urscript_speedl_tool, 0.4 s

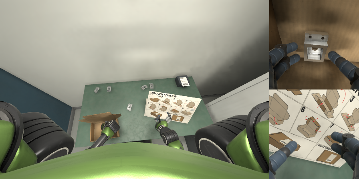R 238 807 188, 38 53 76, 80 -60 2, 62, tips 0 -40 145, 12 39 146, -12 39 147. L -230 953 135, -3 97 24, -99 1 -16, 53, tips 0 34 146, 12 -38 147, -12 -33 146. Base. Head 0 62. Camera 986, 0 88 47, 100 0 0

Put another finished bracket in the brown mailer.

speedl(in_tool([0.000, 0.000, 0.000, 0.00, 0.00, 0.00]), a=5) # right
rq_move(130) # right
set_thumb([0.000, 0.000, 0.000]) # right
set_index([0.000, 0.000, 0.000]) # right
set_middle([0.000, 0.000, 0.000]) # right
speedl(in_tool([-0.010, -0.008, -0.157, 0.01, 0.00, 0.02]), a=5) # left
rq_move(135) # left
set_thumb([0.000, 0.013, 0.000]) # left
set_index([0.000, -0.001, 0.000]) # left
set_middle([0.000, -0.014, 0.000]) # left
set_base([0.000, 0.000, 0.000])
set_head([0.00, 0.00])
